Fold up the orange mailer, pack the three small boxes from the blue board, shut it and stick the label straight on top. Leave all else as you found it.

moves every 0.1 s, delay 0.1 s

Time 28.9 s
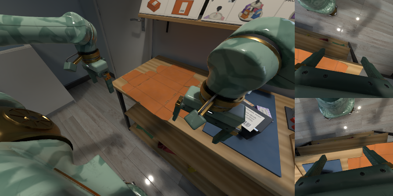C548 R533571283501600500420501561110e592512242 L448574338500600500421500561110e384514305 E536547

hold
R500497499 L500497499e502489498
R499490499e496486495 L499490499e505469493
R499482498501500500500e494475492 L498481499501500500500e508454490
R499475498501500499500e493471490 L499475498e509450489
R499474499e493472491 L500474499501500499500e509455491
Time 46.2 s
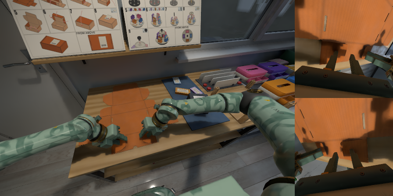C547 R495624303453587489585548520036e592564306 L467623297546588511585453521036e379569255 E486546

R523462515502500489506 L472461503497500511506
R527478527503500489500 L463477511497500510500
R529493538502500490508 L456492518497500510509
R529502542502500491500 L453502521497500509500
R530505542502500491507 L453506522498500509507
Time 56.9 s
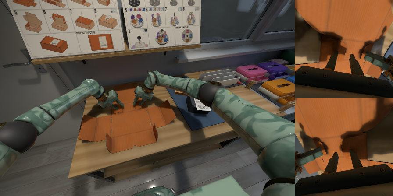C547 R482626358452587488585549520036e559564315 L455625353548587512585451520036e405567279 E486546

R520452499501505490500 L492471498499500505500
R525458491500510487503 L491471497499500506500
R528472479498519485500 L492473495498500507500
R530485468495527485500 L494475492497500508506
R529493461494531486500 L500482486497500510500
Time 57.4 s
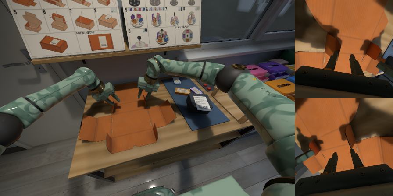C547 R494608352471596495596529500039e570548317 L451611351538592509589461522036e401559280 E486546

R526496457495532487497 L507492481497500512511
R521499453496531490500 L511502478497500513500
R517500450496530493500 L513509479496500513513e507490506
R514501448497529494500 L511516482496501512500
R513501449498529495500 L507522487497501511513
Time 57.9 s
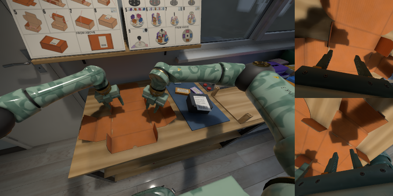C547 R505606328487599499583511445036e582545314 L455611341516599504596483524066e401552281 E486546

R512500448498529495500e506502498 L503526492498500508500
R512500448497529495500e501503499 L501528495498500507511
R512501448497529495500e497507500 L499528497498500506500
R513504449498528495500 L499527498499500506510
R511516456498524496500 L499520499
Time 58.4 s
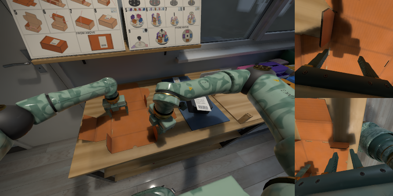C547 R511607301496600501544503410036e584547313 L456626337502600500597498524100e408556284 E486546

R508530466498518497504 L500512499
R505542480499510498500 L500508500
R502545492 L500508500
R501530498
R501510500
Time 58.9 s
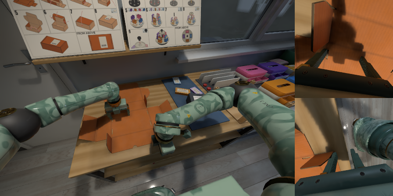C547 R514626289500600500523500403040e582561312 L456631338500600501597499523100e410559285 E486546

hold
hold
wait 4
R500499502
hold
hold
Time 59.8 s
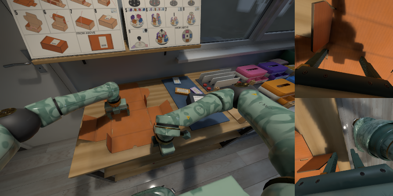C547 R514626289500600500523500403040e582562311 L456631338500600500597499523100e410559284 E486546

hold
R496500505500501500500
R494500509
R495499508500501500500
R498497504501500500500
R498489505505500502500
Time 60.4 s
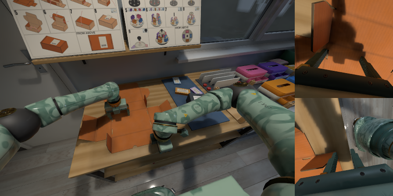C547 R513626291500600500522500402040e581562312 L456631338500600500597499523100e410559284 E486546

R497481509508500503512
R496479513510500503500e497482506
R495482518510500502509
R494486522510500502500 L500507498
R493489525509500502500
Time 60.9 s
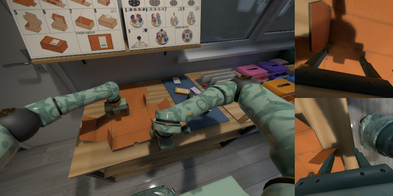C547 R512619295497599512522512403060e580555314 L456630338500600501597499524100e410559284 E486546

R493494527509500502500
R493499527508500502500
R493503527506500502500
R494505527503500501500
R492501531
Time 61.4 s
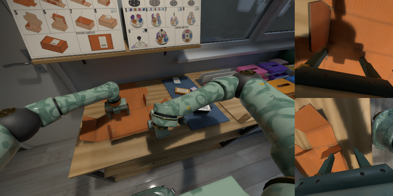C547 R509615308494596527521528406060e580552315 L456631338500600501597499525100e411559285 E486546

R488496533
R479495521e482494506
R470499503497500499497
R463506491491500498500
R461513485485500497483
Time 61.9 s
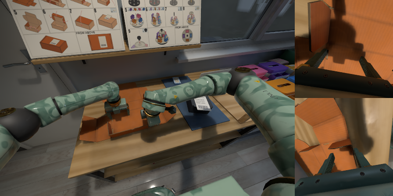C547 R501613320494596528521528406059e573550317 L456630338500600501597500525100e410559284 E486546

R463517482482500496500
R468517482483500497477
R478511485490500499500
R489505490497500500492
R497502495
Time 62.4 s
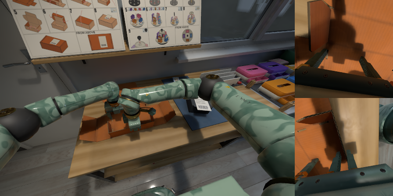C547 R483620312500600501522501402018e554558317 L456630338500600501597499524100e411559284 E486546

R499501499500500500490
hold
R502502499
R502506499
R502510499 L499503499
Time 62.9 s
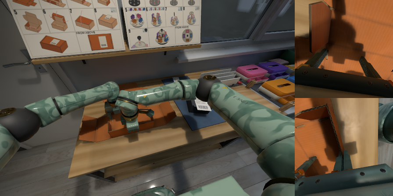C547 R481621311499600501523501403003e553558317 L456630338500600501597499524100e410559284 E486546

R502511499 L499486500499497501500
L498466502499492501500
L495459507500481500500
L493466509500472500495
L492475510500467500500e500477503
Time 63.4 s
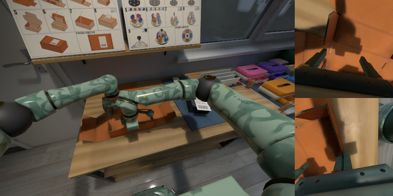C547 R481621311499600502523502403003e553558317 L455619339500600500593500537100e409553285 E486546

L491480510500466500497e501479503
L490485510500467500500
L488489510500467500500
L487493510500466500500
L486497510500466500500
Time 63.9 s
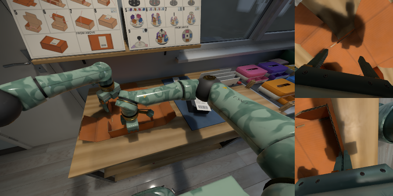C547 R481621311499600502523502403003e553558317 L450609344500600500554500584092e409543286 E486546

L485500510500467500500
L485503511500467500497
L485512510500468500500
L486522509500471500500e506507502
L491535506500482500500
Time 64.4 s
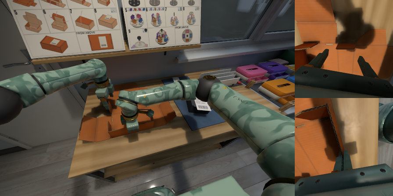C547 R481621311499600502523502403003e553558317 L442611349500600499494501600089e410543287 E486546

L497542502
L500530500
L500510500
L500500500501500500500
hold
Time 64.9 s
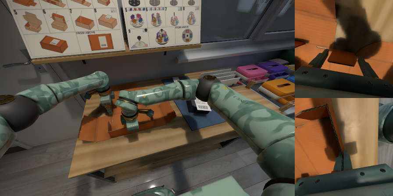C547 R481621311499600501523502403003e553558317 L440625351500600499478501597089e414550287 E486546

hold
L500501501
hold
L500500498500499500500
L500500493500498500500
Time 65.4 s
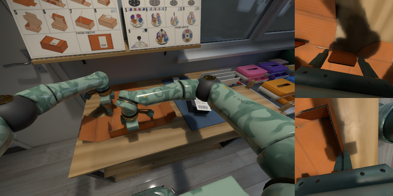C547 R481621311499600502523502403003e553558317 L440625351500600500477500597089e413550287 E486546

L500500491500498500500
L500498495
L501493496
L503486493
L504482489
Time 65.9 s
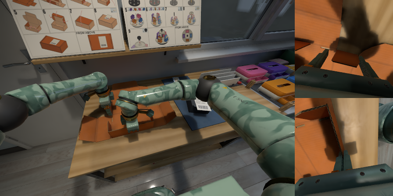C547 R481621311499600501523501403003e553558317 L441623347500600500475500597090e409548286 E486546

L505481486
L505484483
R502511499 L506486481e489484495
L506490479
L506493477
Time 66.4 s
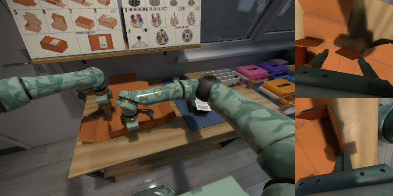C547 R481621311499600501524501403003e553558317 L443613340500600502475498597090e402540284 E486546

L507497476
L507500475
L507504475
L507507475
L506509479
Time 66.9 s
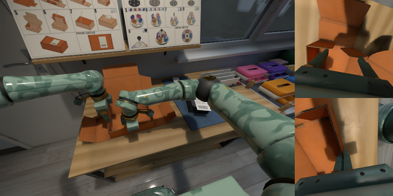C547 R481621311499600501524501403003e553558317 L445610329499600502475498597090e396535280 E486546

L504509486
L501510493497500499487
L500513497
R502509500498501499500 L500512499
R504505502498500499500
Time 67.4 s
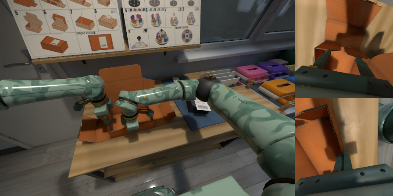C547 R481621311499600502524502403003e553558318 L447612323500600502475498597076e394536279 E486546

R506491504498498499521
R508470505499496499500
R517461509499489500519
R533473517499477500500 L498511499
R545488524500469499507
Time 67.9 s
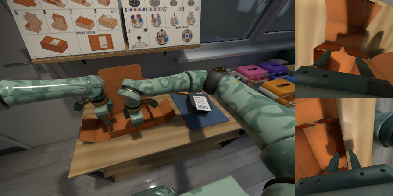C547 R487609314499600500537501407030e557551319 L447612323500600502475498597076e395536279 E486546

R549496525500466499500
R547499526501465499507
R545500528504464500500
R539500530509465501506
R531500530514466502500
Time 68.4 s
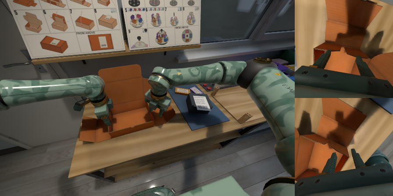C547 R512607327498600504585504448050e581542315 L447612323500600502475498597076e394536279 E486546

R525500531518468503505
R521500532520469504500
R520501531520469505505
R519503530519470505500e537504475
R516515526517475504506e527509479
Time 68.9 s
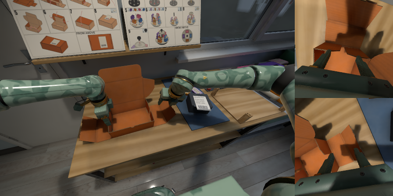C547 R526607343480593532598518509060e601541305 L447612323500600501475499597076e394536279 E486546

R510534518512483503500e515517487
R505536509506490502500
R502520503
R500505501
hold
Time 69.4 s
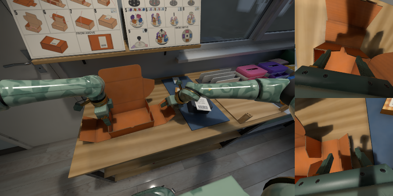C547 R530619349468586539592519534066e609547299 L447612323500600501475499597076e394536279 E486546

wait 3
R499502501
hold
hold
R499501501
hold
R497501501
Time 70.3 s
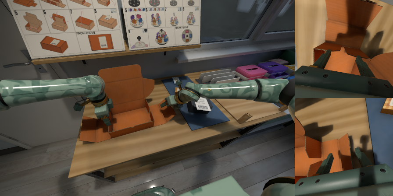C547 R530619349468586539592519534066e608547299 L447612323500600501475499597076e394536279 E486546

R486501499500498502500
R476502497499495503500
R474506495498495504500
R478511494498496505500
R482512494498497506500
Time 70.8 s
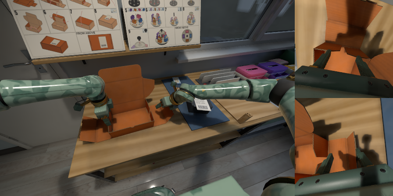C547 R521621347462585536589523538066e605549302 L447612323500600501475499597076e395536279 E486546

R484508495498497506500
R490504498499498504500
R496500499499499502500
R496490499498497505500e504494498
R493481497498496508500e507490497
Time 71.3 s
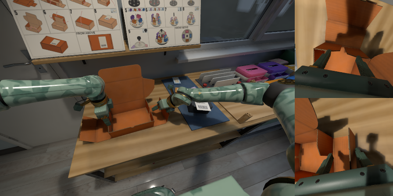C547 R515623345454583532586531541067e603553303 L447612323500600501475499597076e394536279 E486546

R488478496498497506500
R484480495499498502510
R481481495
R480484494500500499513
R479486495500501498500
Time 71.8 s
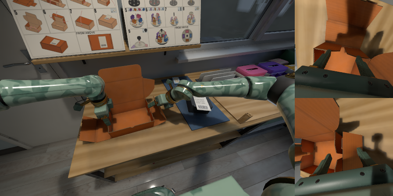C547 R509612343448580529582537544082e603548303 L447612323500600501475499597076e394536279 E486546

R477489495501502498500
R476491495501502497500
R476494494501502497500
R475497494501502497500
R475500494501502496500
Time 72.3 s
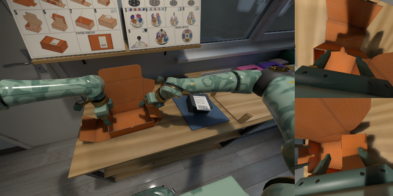C547 R497606340454582533585532542082e593546310 L447612323500600501475499597076e394536279 E486546

R475503494501503496500e469497513
R475506494501503496500e469498511
R478507495501504494500e466497510
R483507497501505492500
R493512500502505492500
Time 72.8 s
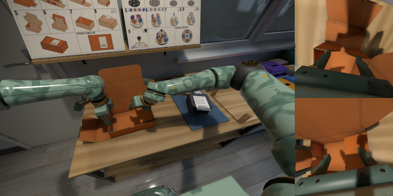C547 R485608337464585538590521538082e577545317 L447612323500600501475499597076e394536279 E486546

R501517504503505492484
R507521507504505493500
R509520507505506493484
R510520508505506492500
R511519509505506492485
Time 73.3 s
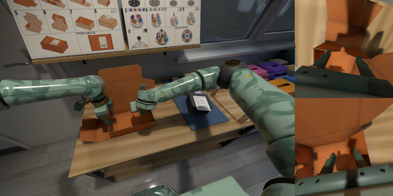C547 R487616339481586547595505530051e566545319 L447612323500600501475499597076e394536279 E486546

R513519509506507491500
R515519509506507490483e480497501
R518519510505508489500e481496501
R520517509503508490482e485499500
R520517508501506492500e495504500
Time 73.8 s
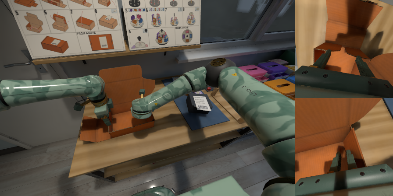C547 R494623343502582557597485518003e557544320 L447612323500600501475499597075e395536280 E486546

R517515507500503496500
R513515505
R510516505499502498500
R509518504
R509519504
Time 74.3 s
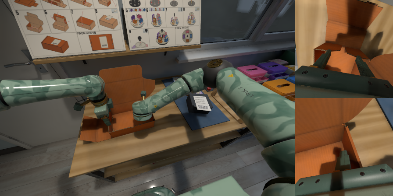C547 R498626344507581558597481515000e555544320 L447612323500600501475499597075e395536280 E486546

R509518504
R509518504
hold
R508516504
hold
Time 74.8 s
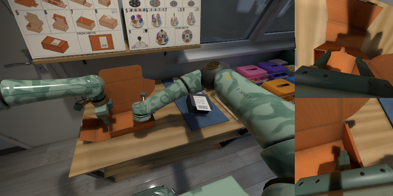C547 R498628344509582557597479515000e554546320 L447612323500600501475499597075e395536280 E486546

hold
hold
hold
hold
hold
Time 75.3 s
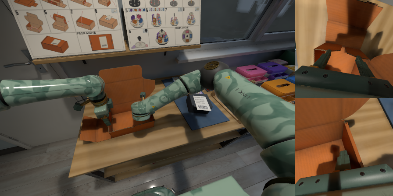C547 R498628344511582556596478514000e554546320 L447612323500600500475500597075e395536280 E486546

hold
hold
R506514506
hold
R506515506
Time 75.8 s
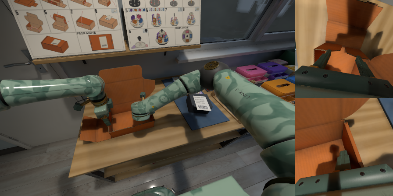C547 R498628344512583555596477514000e553546320 L447612323500600500475500597075e395536280 E486546

R506515506
hold
hold
hold
hold
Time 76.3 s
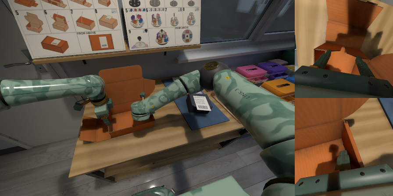C547 R499629343512583555596477514000e553546320 L447612323500600500475500597075e395536280 E486546

hold
hold
hold
hold
hold
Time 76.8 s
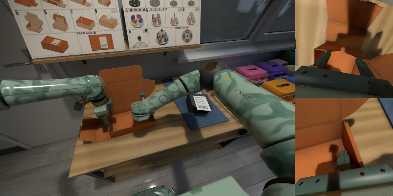C547 R499629343512583555596477514000e553546320 L447612323500600500475500597075e395536280 E486546

hold
hold
hold
hold
hold
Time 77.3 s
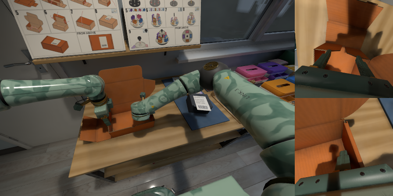C547 R499629343512583555596477514000e553546320 L447612323500600500475500597075e395536280 E486546

hold
hold
hold
hold
hold
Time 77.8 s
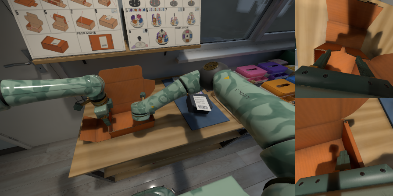C547 R499629343512583555596477514000e553546320 L447612323500600500475500597075e395536280 E486546

hold
hold
R505514506
R505515506
R505516506504499503500
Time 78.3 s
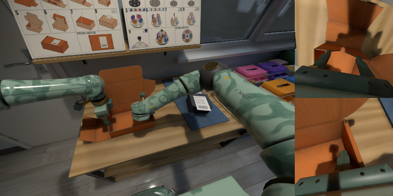C547 R499629343512583555596477514000e553546320 L447612323500600500475500597075e395536280 E486546

R505517506
R504517506504499503500
hold
hold
hold
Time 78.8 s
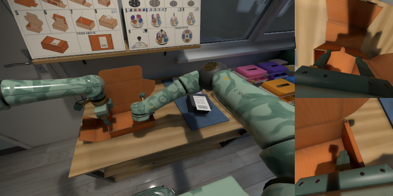C547 R498629344513583555596476514000e553547320 L447612323500600500475500597075e395536280 E486546

hold
hold
hold
hold
hold
